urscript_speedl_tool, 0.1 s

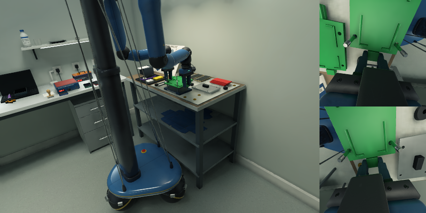R 150 441 1206, 0 100 0, 81 0 58, 29. L 27 442 1378, -1 100 0, -81 -1 -59, 29. Base. Camera 1296, -4 44 90, 100 10 0

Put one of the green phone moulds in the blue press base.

speedl(in_tool([-0.005, 0.007, 0.103, 0.00, 0.00, 0.00]), a=5) # right
rq_move(206) # right
speedl(in_tool([0.001, 0.000, 0.104, 0.00, 0.00, 0.00]), a=5) # left
rq_move(206) # left
set_base([0.000, 0.000, 0.00])
